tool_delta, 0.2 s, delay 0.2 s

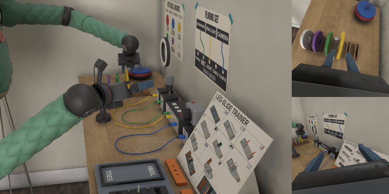R -37 365 1112, 64 7 76, 74 -31 -59, 110. L -105 583 2052, -11 82 56, 98 0 19, 36. Base. Camera 738, 0 34 94, 100 1 0

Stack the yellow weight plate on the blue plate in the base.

R500500500500500500500 L500499540 B500500500
